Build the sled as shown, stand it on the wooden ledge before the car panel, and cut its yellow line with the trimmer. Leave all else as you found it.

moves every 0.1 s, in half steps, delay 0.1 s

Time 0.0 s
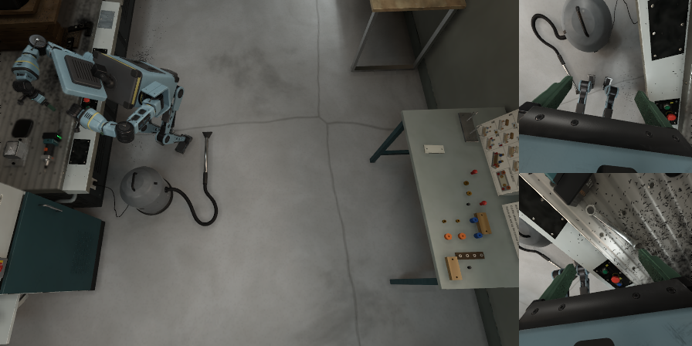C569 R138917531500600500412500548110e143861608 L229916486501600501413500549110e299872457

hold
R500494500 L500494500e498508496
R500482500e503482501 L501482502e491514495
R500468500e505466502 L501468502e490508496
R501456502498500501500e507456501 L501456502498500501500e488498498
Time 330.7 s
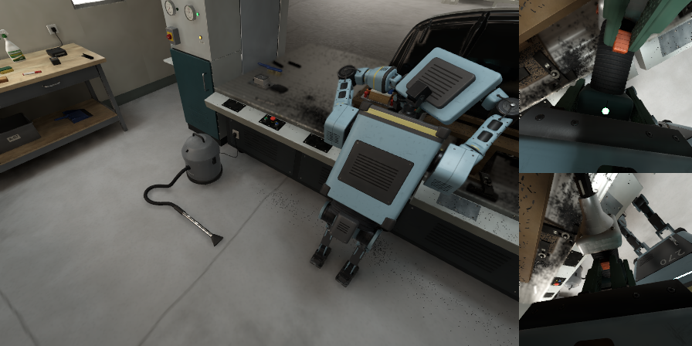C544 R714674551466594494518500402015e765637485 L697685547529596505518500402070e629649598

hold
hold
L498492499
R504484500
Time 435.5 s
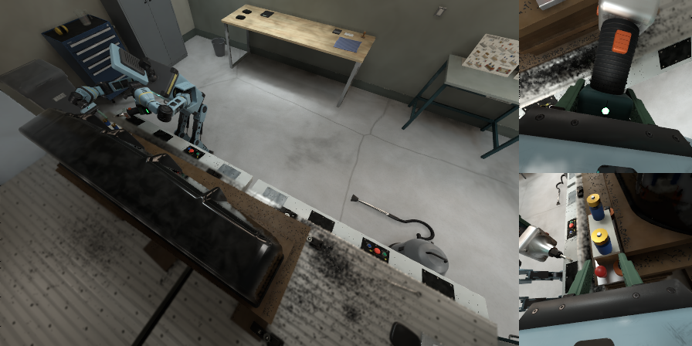C560 R194762519566563460448501415038e161759610 L255769551472595488462501592070e327738512

R494482523519526501500 Le510504497
R498488520520530502500
R501490523520530502500
R505488523520528502500 L502492501
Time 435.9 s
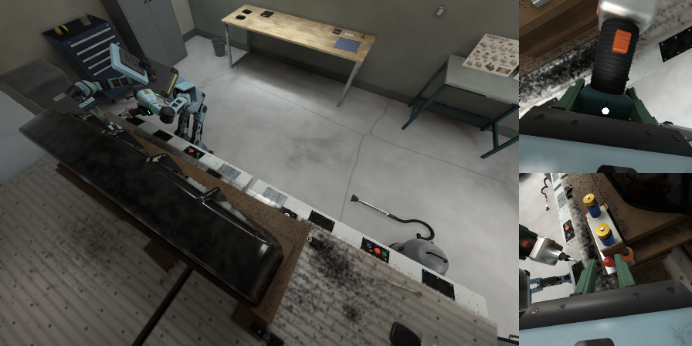C560 R192757525558570457432511427032e157754617 L257770551471595489466501594070e330741510

R508490523520528502500
R508490523522530501500
R507490525523530502500
R507488527522528504500
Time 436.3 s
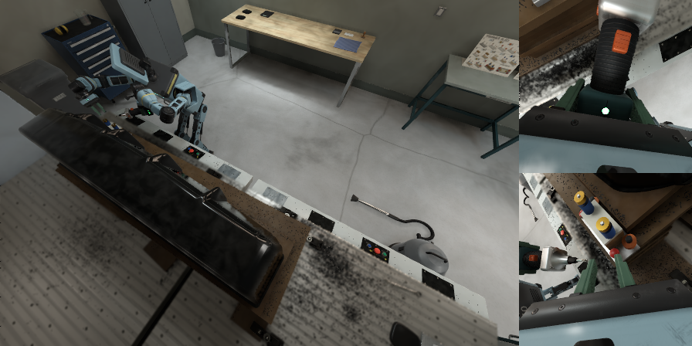C560 R194755530547577457418521447032e156749621 L257770551471595489466501594070e330741510

R507488527520528502500e501470513
R509488526520530502500e503468510 L502492501500500503500
R509490526522530501500e505468506
R510492527522528501500e506474502
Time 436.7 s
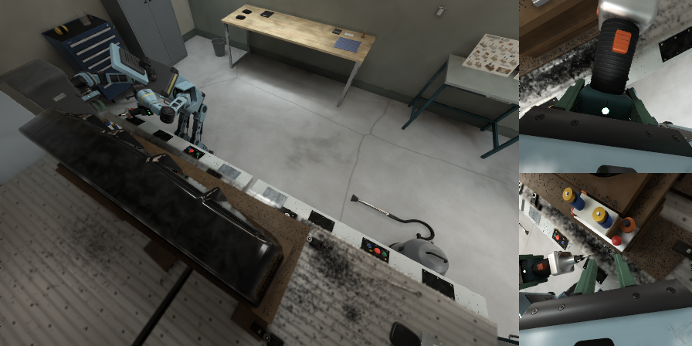C560 R195753535536584461408526471032e157743623 L257770551471595490466500594070e330741510

R509488529520528502500e507474500
R507488527520528502500e508472503
R509490529520530502500
R510488527522530501500
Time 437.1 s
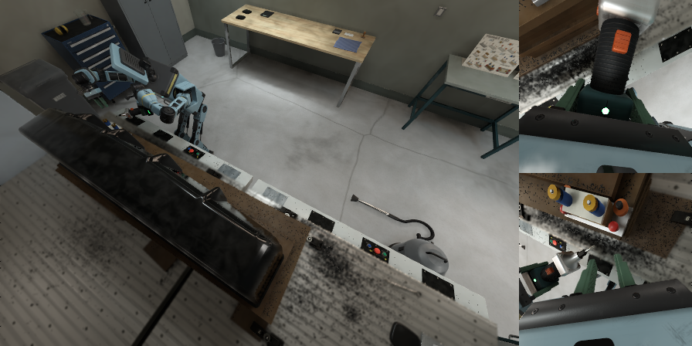C560 R197751541527591467404528497032e158737624 L257770551471595490466500594070e330741510

R510488527522528501500
R509488529520528502500
R509488529522528504500
R509488529523530502500
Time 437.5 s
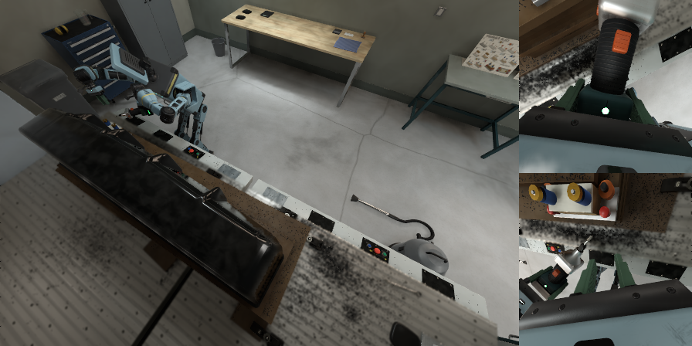C560 R199748547520595477406525523032e160731623 L257770551471595490466500594070e330741510

R510490527520530502500
R511490525520528502500
R512490524520528502500
R514490522522530501500
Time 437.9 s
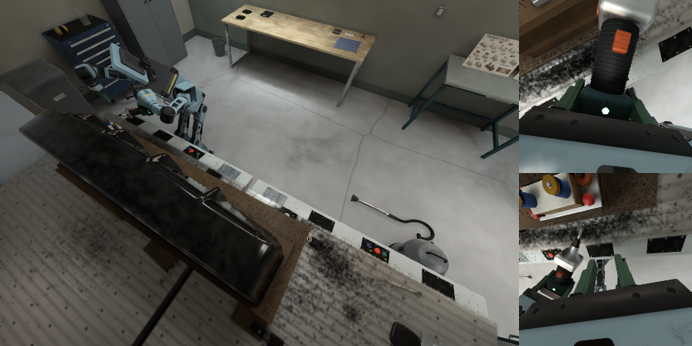C560 R201746553515598489413518547032e163727622 L257770551471595490466500594070e330741510

R513492519522530501500
R514492518520528502500e519476491
R517494517520528502500
R521494515520530500500
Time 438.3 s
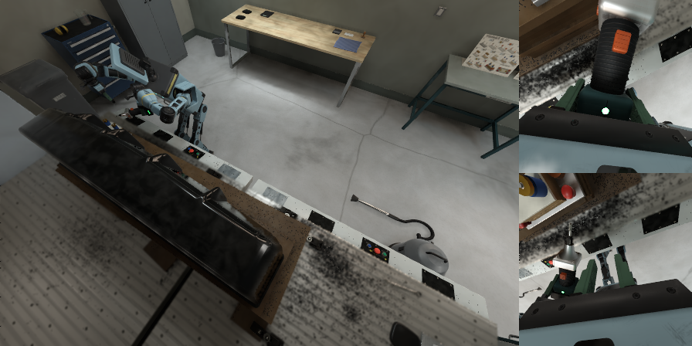C560 R204744557512599502426508567032e167722620 L257770551471595490466500594070e330741510

R529494511518528498500
R550498499513526495500
R570502489510526490500
R574508476508524489500
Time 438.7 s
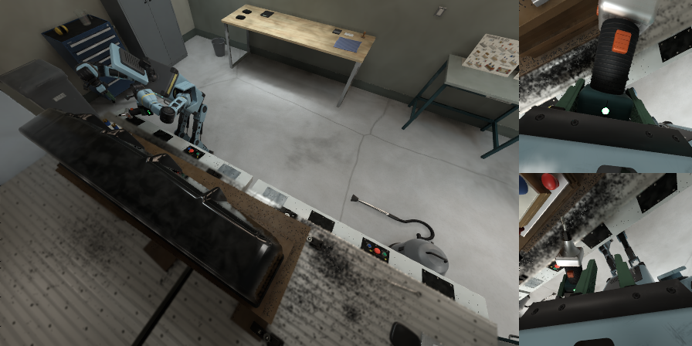C560 R213744558517598511443501582032e171719616 L257770551471595490466500594070e330741510

R569512469505520489500e529494467
R567514465504518491500
R567512465504518491500
R568514463505520489500
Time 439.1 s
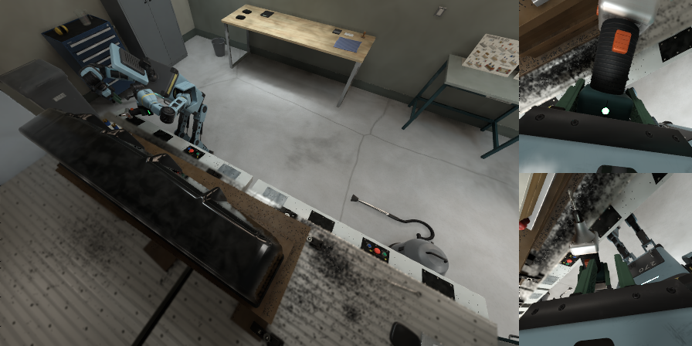C560 R229746550526596512457500590032e177718608 L257770551471595490466500594070e330741510

R562512468504518491500
R537506482
R511502495
hold
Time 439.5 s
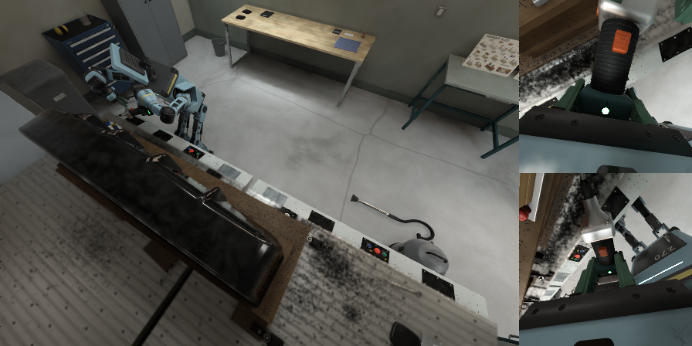C560 R239748545532594512466500594032e183719601 L257770551471595490466500594070e330741510

R499500502500502500500
hold
R502500501500500500500
hold
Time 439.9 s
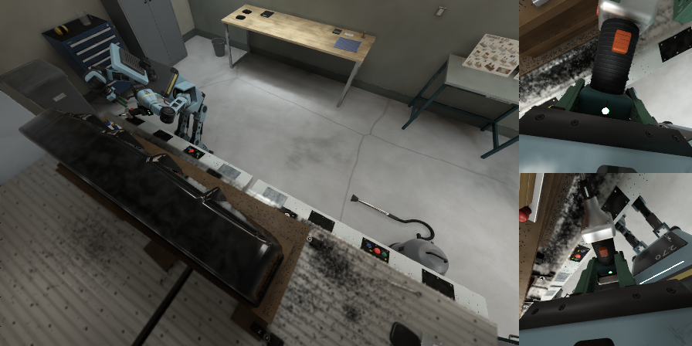C560 R239748545532594511466500594032e183719601 L257770551471595490466500594070e330741510

hold
R503510500
R507528497e496506499
R510538500501500498500e493510500
